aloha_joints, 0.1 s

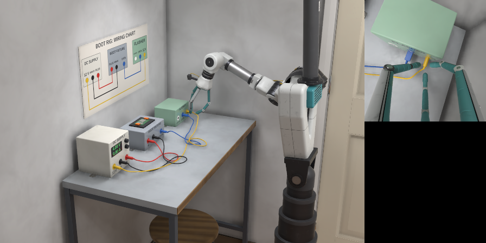R joints 47 50 -11 72 -129 91 -90, 683 -499 48, 36 1 -93, -12 -99 -6, 29, tips 0 -21 199, 17 11 199, -18 10 200. Torso joints 303. Base. Camera -356 1669 914, 42 -83 -36, -89 -45 -1
[0.816, 0.872, -0.191, 1.249, -2.256, 1.588, -1.570, 0.16, 0.000, -0.021, 0.199, 0.017, 0.011, 0.199, -0.018, 0.010, 0.200, 0.303, 0.000, 0.000, 0.000]

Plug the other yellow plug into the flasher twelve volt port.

[0.755, 0.924, -0.156, 1.367, -2.217, 1.626, -1.508, 0.16, 0.000, -0.021, 0.199, 0.018, 0.011, 0.199, -0.018, 0.010, 0.200, 0.302, 0.000, 0.000, 0.000]
